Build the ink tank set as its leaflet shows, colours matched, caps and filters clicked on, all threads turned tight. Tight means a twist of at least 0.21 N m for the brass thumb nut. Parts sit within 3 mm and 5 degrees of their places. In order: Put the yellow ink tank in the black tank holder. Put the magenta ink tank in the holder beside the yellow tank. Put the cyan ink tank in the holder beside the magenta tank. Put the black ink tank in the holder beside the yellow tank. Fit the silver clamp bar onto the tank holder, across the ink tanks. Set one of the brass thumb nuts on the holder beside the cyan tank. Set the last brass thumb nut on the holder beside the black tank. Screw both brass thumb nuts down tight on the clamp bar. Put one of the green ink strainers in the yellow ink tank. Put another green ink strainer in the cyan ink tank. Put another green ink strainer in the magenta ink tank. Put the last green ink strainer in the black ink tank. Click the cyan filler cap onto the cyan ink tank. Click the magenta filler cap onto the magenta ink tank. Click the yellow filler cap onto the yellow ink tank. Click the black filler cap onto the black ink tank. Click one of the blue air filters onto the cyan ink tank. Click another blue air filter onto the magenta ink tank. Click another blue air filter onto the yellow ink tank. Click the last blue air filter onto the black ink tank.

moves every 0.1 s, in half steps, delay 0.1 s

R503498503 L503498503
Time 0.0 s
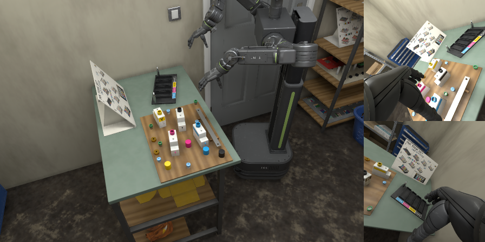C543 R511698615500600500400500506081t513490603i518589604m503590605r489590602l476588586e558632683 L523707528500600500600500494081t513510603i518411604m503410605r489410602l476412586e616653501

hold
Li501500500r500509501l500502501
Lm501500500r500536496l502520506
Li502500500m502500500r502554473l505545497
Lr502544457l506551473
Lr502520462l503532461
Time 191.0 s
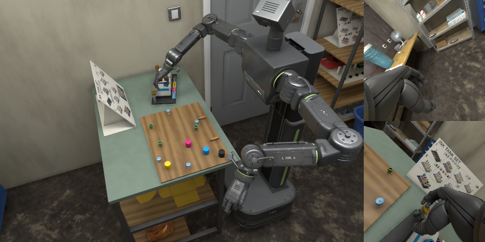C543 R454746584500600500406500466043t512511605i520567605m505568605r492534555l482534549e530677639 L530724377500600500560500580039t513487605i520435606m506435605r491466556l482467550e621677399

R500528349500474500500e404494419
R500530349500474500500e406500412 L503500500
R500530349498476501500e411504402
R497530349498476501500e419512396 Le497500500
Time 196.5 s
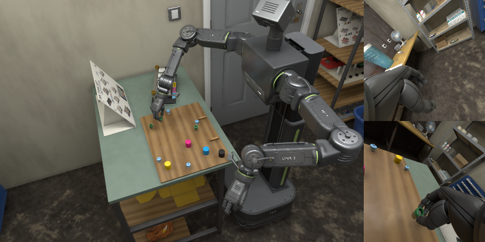C543 R453756532499600500440499420010t512527604i521552606m505546604r492534548l482534544e500676605 L530724376500600500560500580039t513487605i520435606m506435605r491466556l482467550e621677399

R509458654500488500500
R507458653500488500500t503513496i497488496r499501499l500501499
R507460653500488500500
R507460653502490499500
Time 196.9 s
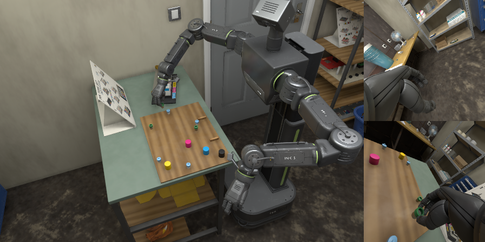C543 R454750556499600500445499417010t512527604i521552606m505546605r492535547l482535543e511676623 L530724376500600500560500580039t513487605i520435606m506435605r491466556l482467550e621677399

R506460654500490497500
R507460655500490497500
R507460655499488498500
R507464653500488500500
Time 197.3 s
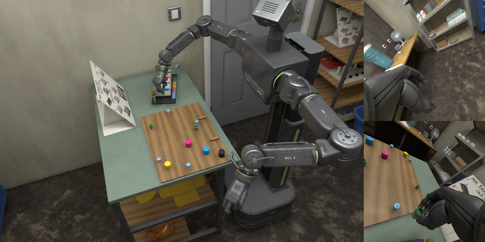C543 R455744579500600500449500414010t512527604i521552606m505546604r491535547l482535542e524677635 L530724376500600500560500580039t513487605i520435606m506435605r491466556l482467550e621677399

R507474645500488500500
R507496621
R506516591500494500500
R503520557
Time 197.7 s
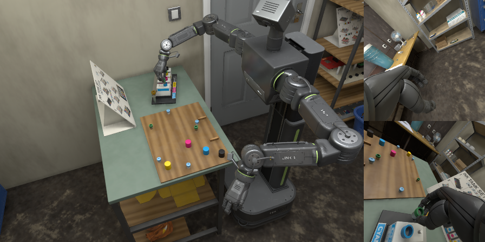C543 R455741600500600499454499411010t512527604i521552606m505546604r491535547l482535542e532678641 L530724377500600500560500580039t513487605i520435606m506435605r491466556l482467550e621677399

Rt504513496i497487495m500498499r500501500
R502506512
hold
hold
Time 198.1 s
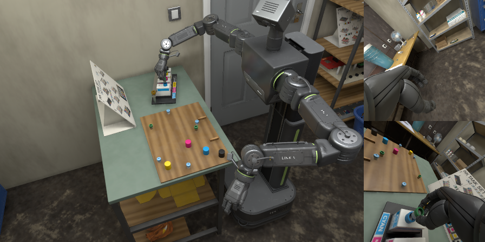C543 R455743605500600499455499411010t513527604i521552606m505546604r491536547l482535542e533679641 L530724377500600500560500580039t513487605i520435606m506435605r491466556l482467550e621677399

hold
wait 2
R503498497i497488496m500499500
hold
hold
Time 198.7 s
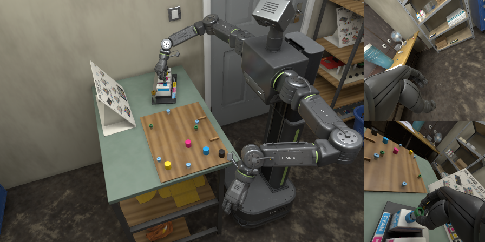C543 R456743605500600499455500411010t513527604i521552606m505546605r491536547l482535542e533679641 L530724377500600500560500580039t513487605i520435606m506435605r491466556l482467550e621677399

hold
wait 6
R501502502
R500506503
R500514503
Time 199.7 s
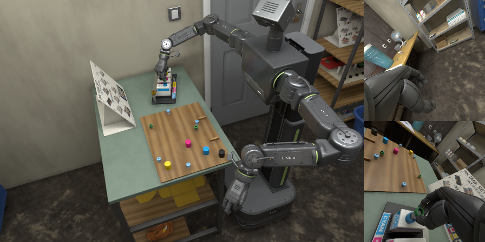C543 R456743605500600499455500411010t513527604i521552606m505546605r491536547l482535542e533679641 L530724377500600500560500580039t513487605i520435606m506435605r491466556l482467550e621677399

R500518503
R501522502
R500522500
R502520499t502513496i497487495m500499500
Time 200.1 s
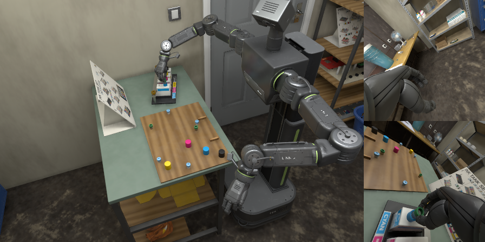C543 R455746605500600499455500411010t513527604i521552606m505546605r491536547l482535542e532679641 L530724377500600500560500580039t513487605i520435606m506435605r491466556l482467550e621677399

R503518500
R503514500
R501510502
hold
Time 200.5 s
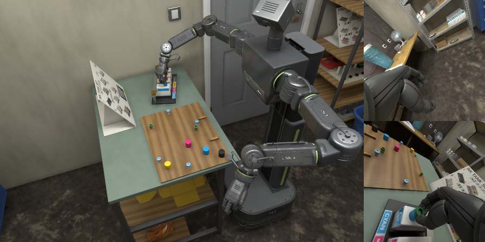C543 R455749605500600499455500411010t513527604i521552606m505546605r491536547l482535542e531680640 L530724377500600500560500580039t513487605i520435606m506435605r491466556l482467550e621677399

hold
hold
Rt502510497i498491497
R503498500t501503499i499497499
Rt500499500i500501500m500501500
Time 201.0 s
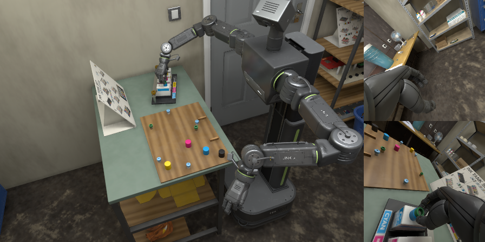C543 R455749605500600499455500411010t513526604i521552606m505546605r491536547l482535542e531680640 L530724376500600500560500580039t513487605i520435606m506435605r491466556l482467550e621677399

R503496500t500499500i500501500m500502500
R502488499t500499500i500502500m500503500
R503478497500498500500t500498500i500502500m500503500
R508462485500494500500t500495500i500505500m500508501r500499501l500499501
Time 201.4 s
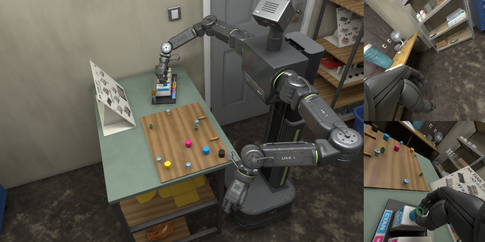C543 R455749605500600499455500411015t513524605i521555606m505548605r491536547l482535542e531680640 L530724377500600500560500580039t513487605i520435606m506435605r491466556l482467550e621677399

R517450467500486500500t500490500i500509499m500514500r500500503l501498502
R523458434500474500500t500488500i499512500m500517500r500499503l500499503e493488498
R528478406500462500500t500492500i499508500r500498504l500499503e476490486
R531502381500456500500m500506500r500498504l500499505e457492476
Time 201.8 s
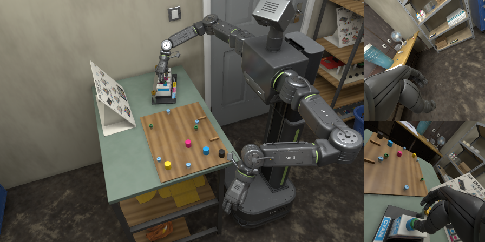C543 R458742599500600500462500407038t513514605i520565606m505564605r491535550l482534545e533679641 L530724377500600500560500580039t513487605i520435606m506435605r491466556l482467550e621677399

R536522371500452500500e448496468
R542532366500452500500e445500462
R549536365500452500500r500500502e440502456
R556536367500452500500l501500501
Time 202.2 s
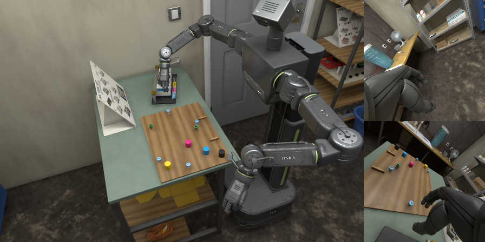C543 R463745579500600500487500401043t513512605i520567606m505567605r491533554l482532549e526678637 L530724376500600500560500580039t513487605i520435606m506435605r491466556l482467550e621677399

R560536369498454501500
R567536374497456500500
R573536375497458500500e443508444
R578536378499458498500
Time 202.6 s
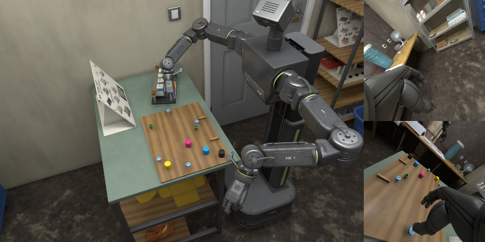C543 R471751559500600500511500401043t513512605i520567606m505567605r492533555l482532550e517679630 L530724376500600500560500580039t513487605i520435606m506435605r491466556l482467550e621677399

R583534381500458500500
R590534386500458500500
R596534394498458501500
R600532398497458500500e453518425
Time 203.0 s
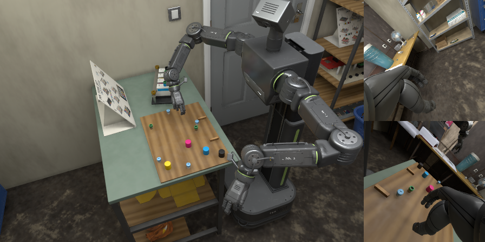C543 R484757541500600501533501406043t513512605i520567606m505567605r492533555l482532550e509680620 L530724376500600500560500580039t513487605i520435606m506435605r491466556l482467550e621678399

R599532410497460500500e458516428
R584534425499468498500e464516431
R565538446500476500500
R541528468500486500500
